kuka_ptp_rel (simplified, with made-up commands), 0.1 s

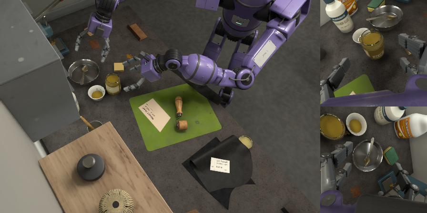R joints 33 100 4 92 81 -74 -13, 609 -559 189, 45 -21 -87, 36 -85 39, 103. L joints 92 7 -44 76 -131 59 4, 609 -380 102, 29 -74 -61, -93 -36 0, 115. Torso joints 422. Camera 1301 -9 1148, -50 -14 -85, -39 92 8

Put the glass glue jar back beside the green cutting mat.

R: PTP_REL {A1 0.09, A2 -0.02, A3 -0.09, A4 -0.04, A5 -0.01, A6 0.00, A7 -0.03}
L: PTP_REL {A1 0.24, A2 -0.74, A3 -0.21, A4 -1.71, A5 0.05, A6 -0.92, A7 -0.62}
L: GRIP(111.3)
